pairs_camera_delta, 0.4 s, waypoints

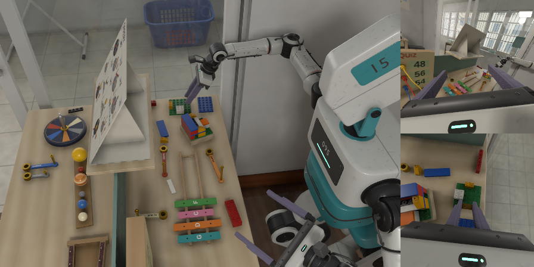R -51 -152 1681, -47 64 61, -8 -72 69, 31. L 147 216 1032, -71 -46 53, 63 -75 19, 128. Base. Camera 1165, 0 -69 -72

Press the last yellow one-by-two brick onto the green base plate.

R: position x=+0 y=+11 z=+12 grip=-31 | L: position x=+0 y=+0 z=+0 | base forward=+0 left=+0 turn_left=+0.0
